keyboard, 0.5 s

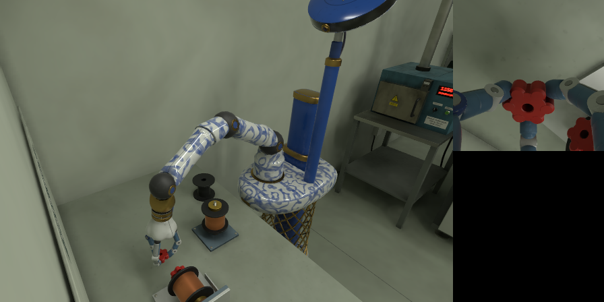R -193 716 589, -10 99 -12, 81 1 -58, 34, tips 0 -25 146, 22 13 146, -21 12 146. Base. Camera 796, 1 49 87, 100 -2 0

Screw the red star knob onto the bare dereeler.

> d84 r64 w87 i2 e26 l5 x15 thumb 0 2 -2 index -3 -2 -2 middle 2 -1 -2
